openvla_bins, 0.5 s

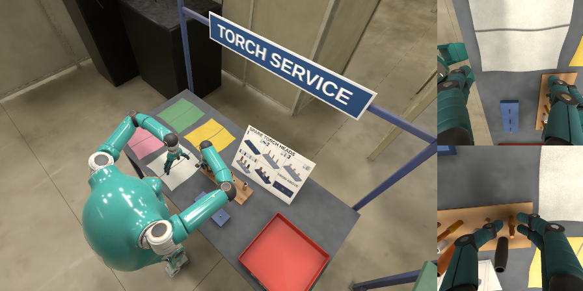R -68 142 1453, -1 58 82, -71 -58 41, 23, tips 0 -21 145, 12 19 147, -12 19 147. L -237 111 1367, 0 59 81, 77 -52 38, 126, tips 0 75 145, 12 -74 147, -12 -74 147. Base. Camera 2166, 0 -58 -82

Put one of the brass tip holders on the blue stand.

128 128 128 128 128 128 6 128 136 128 128 119 128 128 119 128 128 128 128 128 128 128 255 128 128 128 128 128 128 128 128 128 128 128 128
